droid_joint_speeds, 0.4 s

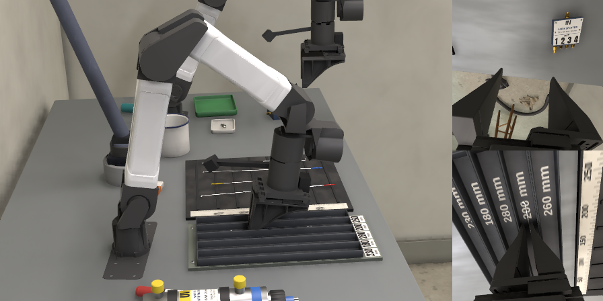R joints 10 12 117 60 90 4, 280 -258 872, -14 -3 -99, -11 99 -2, 9. L joints -1 24 75 81 88 0, 397 297 972, 0 -4 -100, 0 100 -4, 75. Camera 321 -1477 1570, -6 91 -41, 100 5 -3

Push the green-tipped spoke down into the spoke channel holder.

[0.00, -0.07, -0.22, 0.33, 0.00, 0.00, 0.87, 0.00, 0.00, 0.00, 0.00, 0.00, 0.00, 0.00]
